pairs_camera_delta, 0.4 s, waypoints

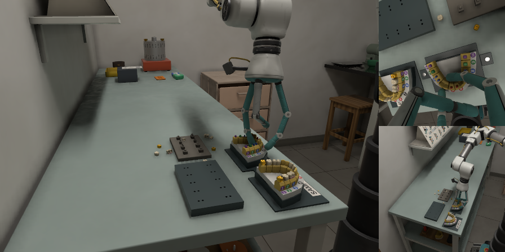R 160 42 625, -6 99 14, 55 -8 83, 48, tips 0 53 154, 13 8 200, -19 11 200. Base. Camera 311, -1 -93 -36

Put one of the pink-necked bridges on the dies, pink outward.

position x=+0 y=-4 z=-1 grip=-1 thumb thumb_x=+0 thumb_y=+1 thumb_z=+0 index index_x=+0 index_y=+0 index_z=+0 middle middle_x=+1 middle_y=+0 middle_z=+0 | base forward=+0 left=+0 turn_left=+0.0
